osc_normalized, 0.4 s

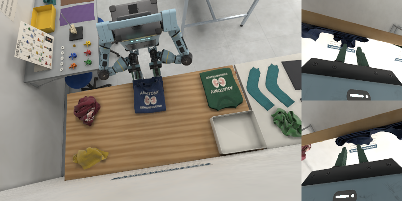R 356 -101 42, 99 0 -11, 0 100 1, 30. L 357 96 40, 99 1 -11, -1 100 0, 30. Base. Camera 1018 44 1270, -33 -3 -94, 15 99 -9

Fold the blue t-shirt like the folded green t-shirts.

[-0.066, -0.036, 0.095, -0.001, 0.193, 0.000, 0.45, -0.083, 0.022, 0.099, -0.001, 0.198, -0.001, 0.46, 0.000, 0.000, 0.000]
